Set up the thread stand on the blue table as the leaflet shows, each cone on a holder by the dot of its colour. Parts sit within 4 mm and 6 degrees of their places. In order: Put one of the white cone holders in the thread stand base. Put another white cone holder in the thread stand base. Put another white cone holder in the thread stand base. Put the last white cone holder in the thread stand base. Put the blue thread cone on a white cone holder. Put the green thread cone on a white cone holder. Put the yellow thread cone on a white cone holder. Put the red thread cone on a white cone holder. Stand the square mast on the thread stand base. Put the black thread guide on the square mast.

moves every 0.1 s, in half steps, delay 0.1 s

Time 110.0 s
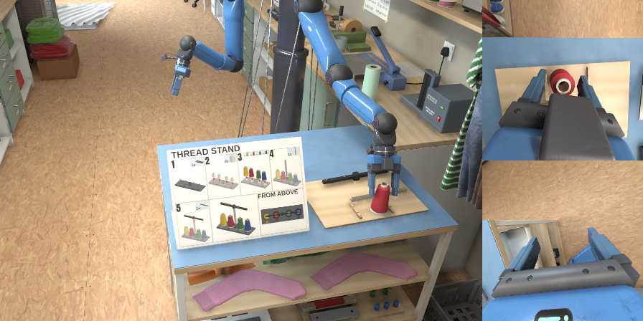C534 R424733735471591471482524595094e493719798 L618735544502588453400500496064e593674647

hold
hold
L500498500500500500460
L500498500500500500460
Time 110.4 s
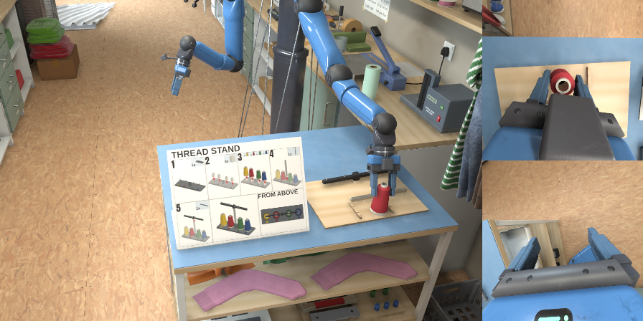C534 R424733735471591471482524595094e493719798 L618735544502588453400500496043e593674647

L500498500500500500490
L500494500500500500490
L500474500500502500490
L499452501
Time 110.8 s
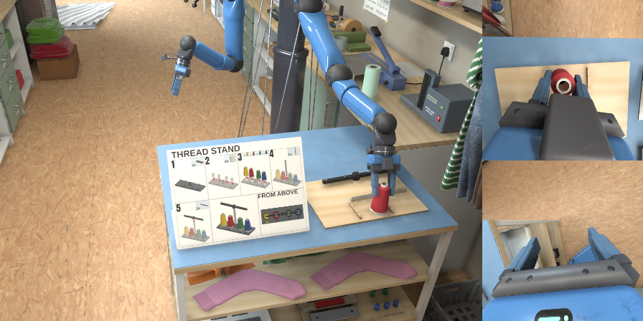C534 R424733735471591471482524595094e493719798 L618732544501588453400500497043e593674647

L489430511500504500500
L476414521500506500500
L459416529500506500500
L443424536500508500500
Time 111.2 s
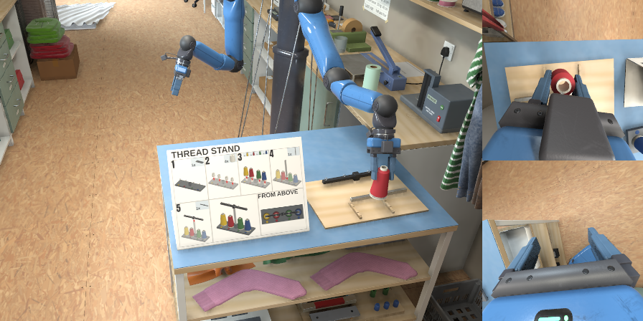C534 R424733735471591471482524595094e493719798 L613715548500588453400500500043e590680651

L429438541500508500500
L420448544501508501500
L413458542501510501500
L409464541501512501500
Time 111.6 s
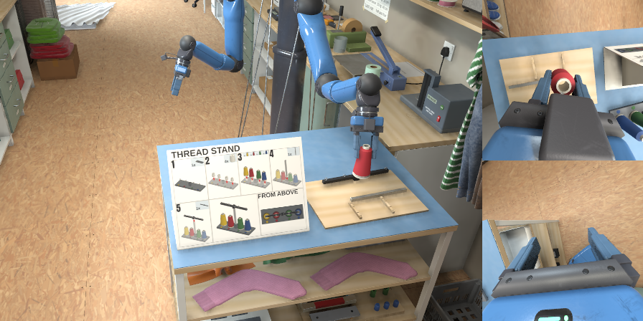C534 R424733735471591471482524595094e493719798 L596703557497588453400500507043e583688655

L406472541500512500500
L405474539500510500500
L402478537501510501500
L402482534501512501500
